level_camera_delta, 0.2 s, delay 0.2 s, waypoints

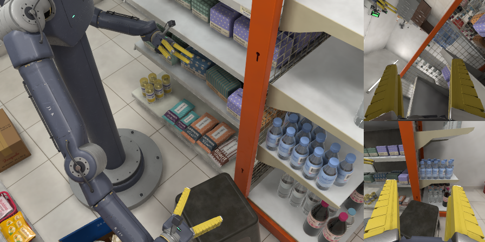R 5 1182 545, 67 7 74, 72 15 -67, 110. L -65 1156 1200, 64 1 -77, 55 69 47, 110. Camera 1509, -5 80 60, 100 6 0

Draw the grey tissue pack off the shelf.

R500500500 L504540503487482523500
